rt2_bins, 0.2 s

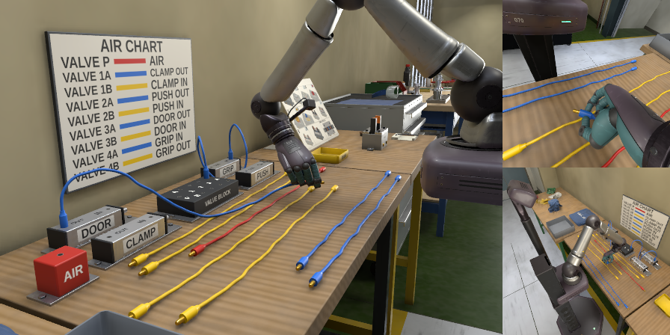R 409 35 52, -23 -33 -92, -68 73 -9, 2, tips 17 34 106, 18 57 108, 7 44 63, -10 42 57, -22 41 52. Base. Camera 47 1049 366, 46 -86 -24, -89 -47 -2

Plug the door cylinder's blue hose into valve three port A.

0 147 134 134 132 104 112 255 128 128 128 128 128 128 128 129 128 128 128 128 128 128 128 128 128 128
